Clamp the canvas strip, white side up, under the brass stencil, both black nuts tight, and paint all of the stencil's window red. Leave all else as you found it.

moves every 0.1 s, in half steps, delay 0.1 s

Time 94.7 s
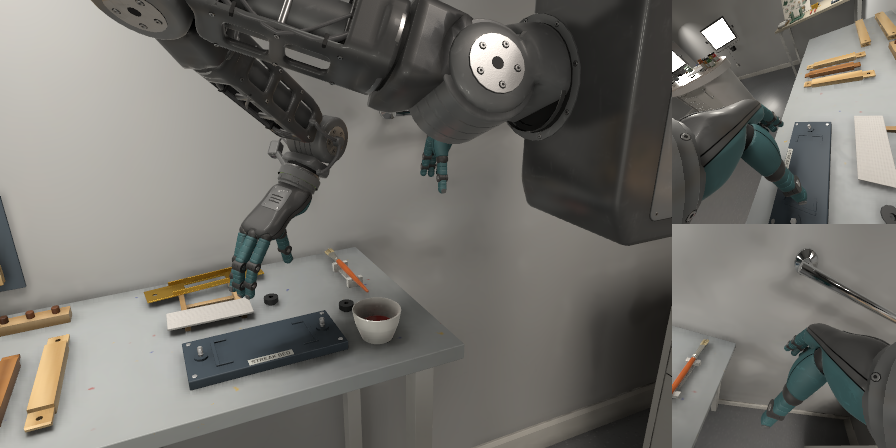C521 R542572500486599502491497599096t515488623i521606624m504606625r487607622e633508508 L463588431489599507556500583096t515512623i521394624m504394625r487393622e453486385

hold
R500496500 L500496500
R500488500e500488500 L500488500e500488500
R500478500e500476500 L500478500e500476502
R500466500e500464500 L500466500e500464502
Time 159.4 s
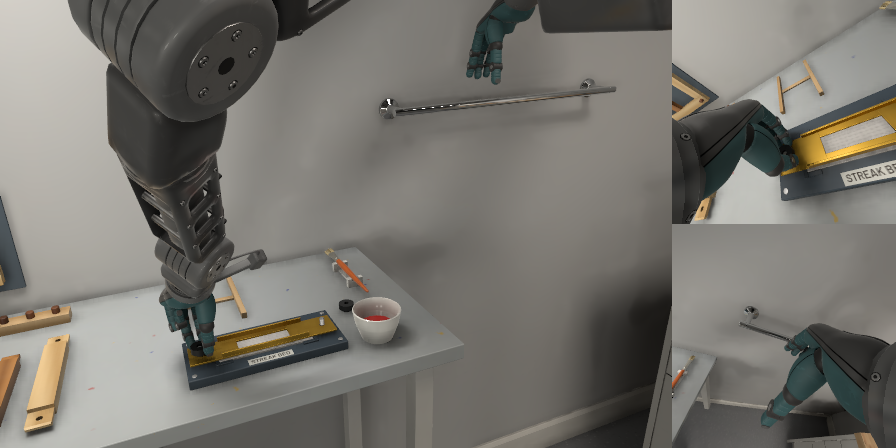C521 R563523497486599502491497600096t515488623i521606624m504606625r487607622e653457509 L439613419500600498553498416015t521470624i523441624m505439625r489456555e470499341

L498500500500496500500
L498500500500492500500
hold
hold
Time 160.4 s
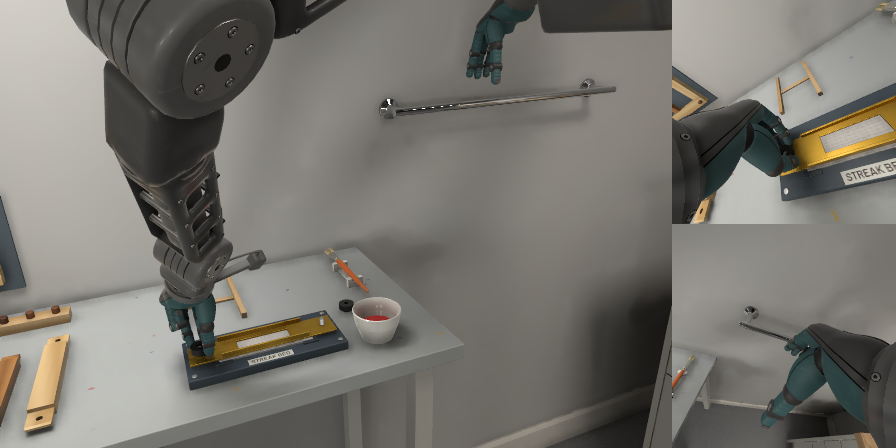C521 R563523497486599502491497600096t515488623i521606624m504606625r487607622e653457509 L439613419500600498553498415019t521472624i524440624m505437625r489456555e470499341

Lt495509500i500488501m501490501r500501505
L500500500t494509500
Lt495504500m501496500r501501505
Lt498500500i500498500r501501505
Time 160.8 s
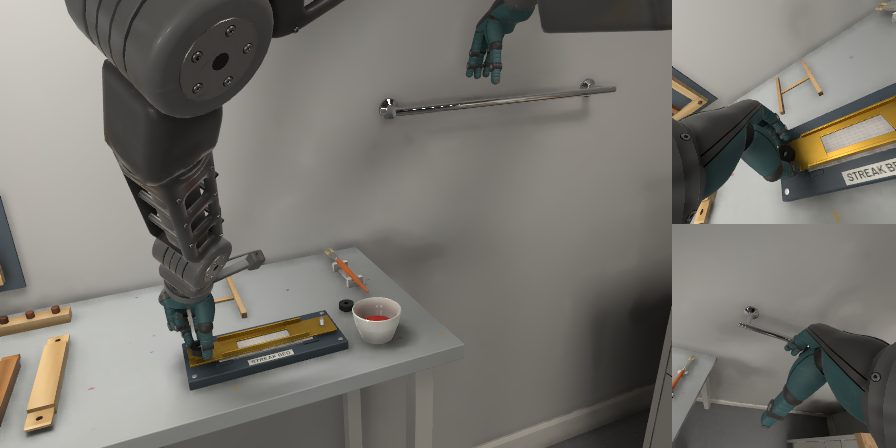C521 R563523497486599502491497600096t515488623i521606624m504606625r487607622e653457509 L439613419500600498553498415038t516481624i524429625m506427626r489457560e470499341

Lt500498500r500501505
Li500499500r500501504
Lt500499500r500501502
Lr500501501
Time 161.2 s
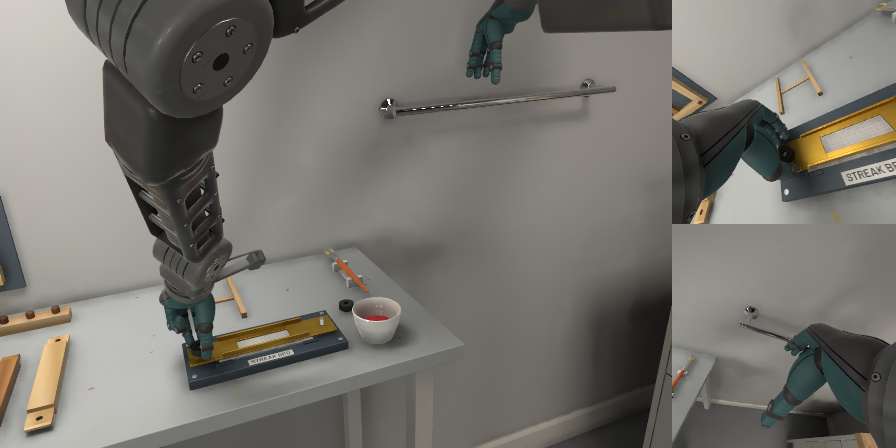C521 R563523497486599502491497600096t515488623i521606624m504606625r487607622e653457509 L439613419500600498553498415038t515480624i524427625m506427625r490459565e470499341

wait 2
L498500498500482500500
L498500498500460500500
L502500498500446500500
L500500498500440502500
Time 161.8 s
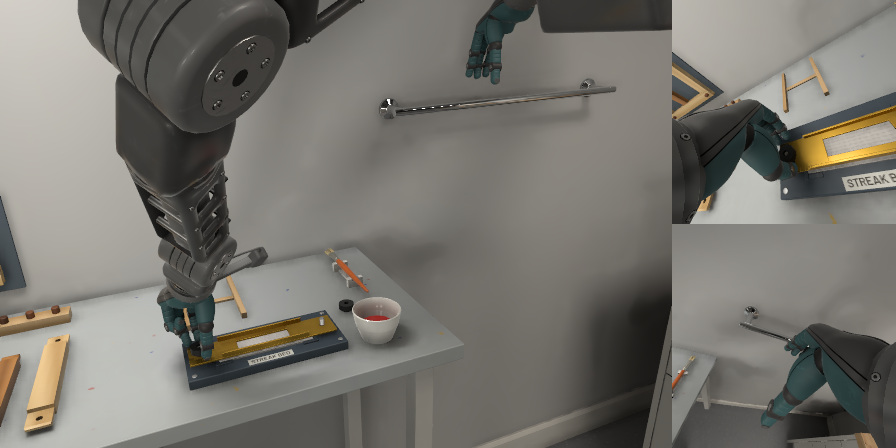C521 R563523497486599502491497600096t515488623i521606624m504606625r487607622e653457509 L439613419500600498563498423038t515480624i524427625m506427625r490460566e474503338

L498500498500436502500e576574495
L500502498500436500500
L500500498500442500500
L500500498500452502500
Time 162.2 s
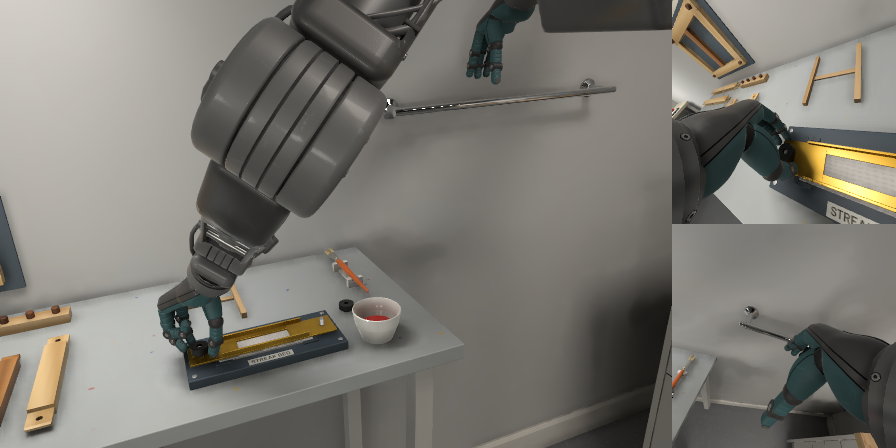C521 R563523497487599502491497600096t515488623i521606624m504606625r487607622e653457509 L439613419500600498588499452038t515480624i524427625m506427625r490460566e489517337

L500500498500470502500
hold
hold
hold
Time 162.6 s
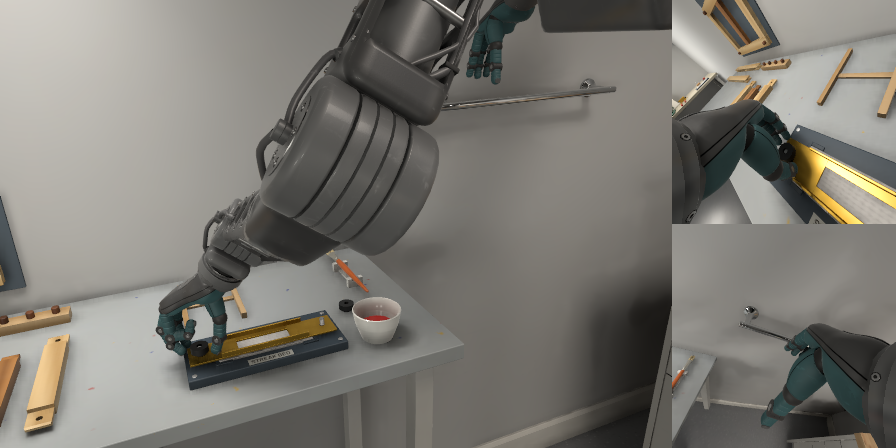C521 R563523497486599502491497600096t515488623i521606624m504606625r487607622e653457509 L439613419500600498598500479038t515480624i524427625m506427625r490460566e497525339

Lt500495500i500505500m501505500
hold
Li500505500m500505500
Lt500496500i500505500m500505500
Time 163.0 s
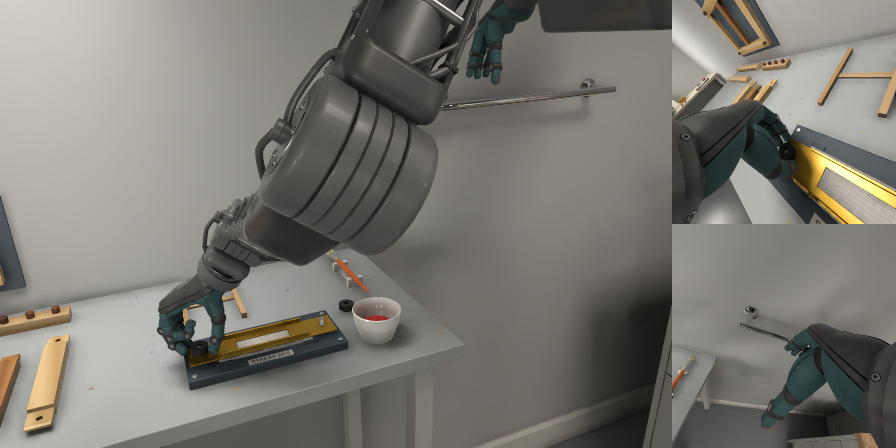C521 R563523497486599502491497600096t515488623i521606624m504606625r487607622e653457509 L439613419500600498598500479029t515476624i524431625m507431625r490460566e497525339

Li500505500m500505500
Lt500496500i500505500m500505500
Lt500501500i500505500m500506500
Lt500496499i499503499m500503499
Lt501484496i498507498m499507497r500500498
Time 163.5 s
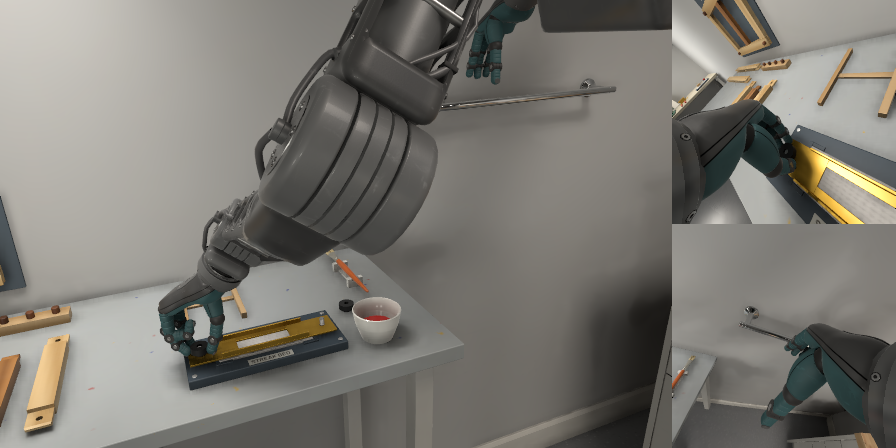C521 R563523497486599502491497600096t515488623i521606624m504606625r487607622e653457509 L439613419500600498598500479022t515474625i524437626m507437626r490460566e497525339

Lt503473491i498511496m499511494r500500497
Lt503470489i498514495m499513494
Li498516495m500514494r500500497
Lr500500497
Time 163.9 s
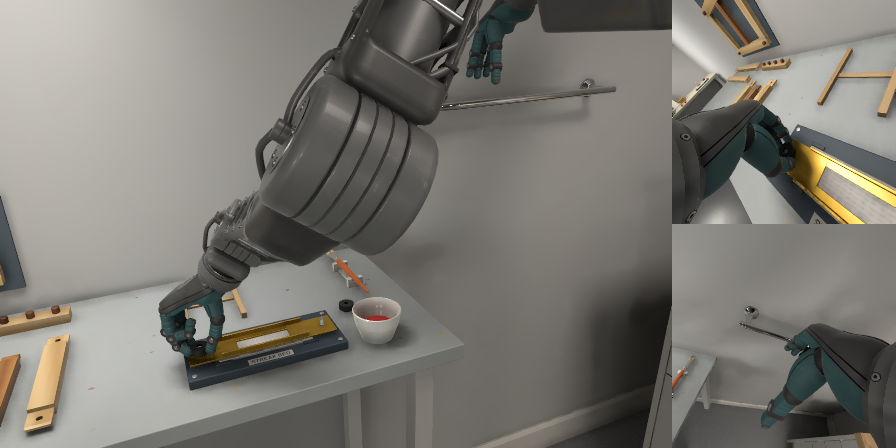C521 R563523497486599502491497600096t515488623i521606624m504606625r487607622e653457509 L439613419500600498598500479018t515471624i524437625m506438625r490460563e497525339

hold
Lr500499497
L500500502500502500500
L500500502500512500500
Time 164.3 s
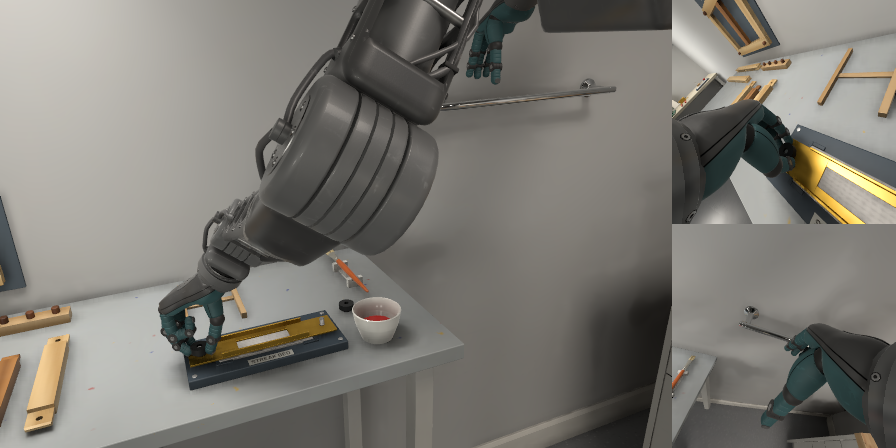C521 R563523497486599502491497600096t515488623i521606624m504606625r487607622e653457509 L439613419500600498598500479018t515471624i525438626m507438625r490459559e497525339

L500500502500524500500t504471489r500499497
L500500502498532500500
L502500504500538500500
L502500504500540500500
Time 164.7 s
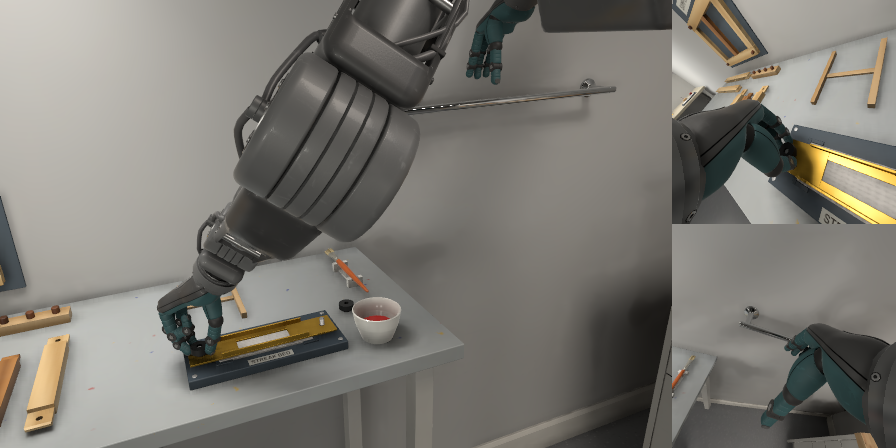C521 R563523497486599502491497599096t515488623i521606624m504606625r487607622e653457509 L439613419499600498594500466018t517471624i525438626m507439625r490458557e493521338

L502498506500540498500t499471488m499512494r500499499e450452494
L504498508500540498500
L504498508502540500500t495472489i497516494m500511495r500499500
L504498508502540500500
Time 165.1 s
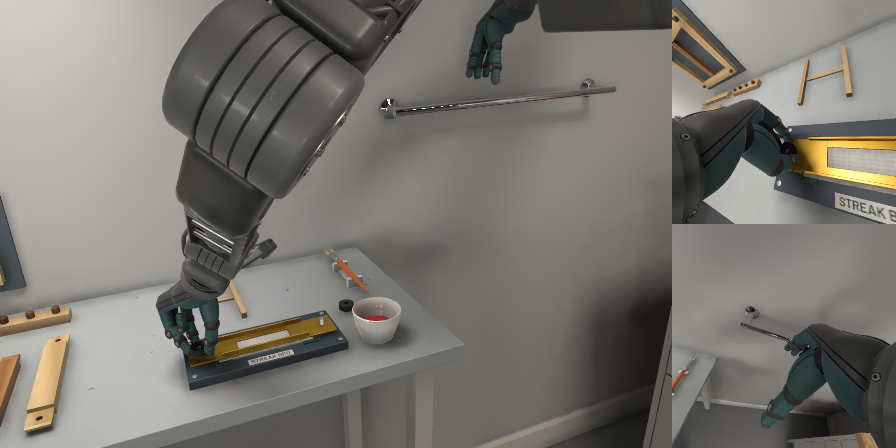C521 R563523496486599502491497599096t515488623i521606624m504606625r487607622e653457509 L439614418500600497581499442016t521470624i525437626m505440625r490457555e485512336

L504498510502540498500
L506498510502532498500t491473489m501509495
L506498510502522500500t489473489
L504498504500516500500
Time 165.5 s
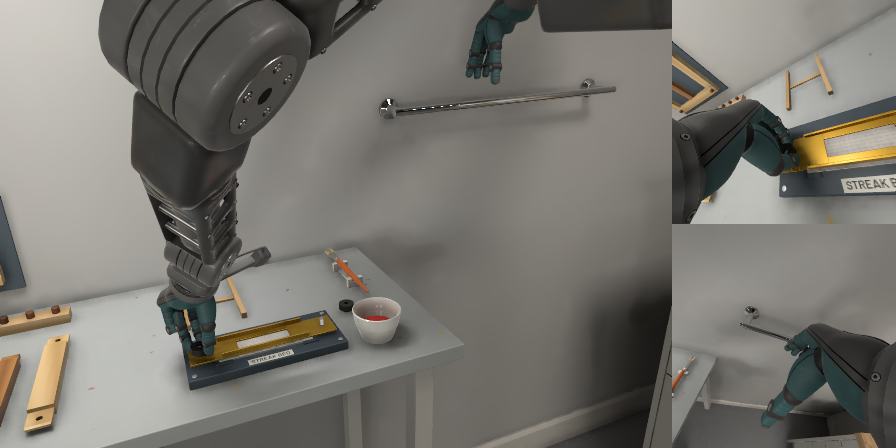C521 R563523497486599502491497600096t515488623i521606624m504606625r487607622e653457509 L439614419499600498563499422016t522470624i524439625m506439625r490457556e476504338

L502498504500516500500t490473489i497513495m499511495
L502498504500514500500
L502498504500514500500t488473489
L500498504500514498500
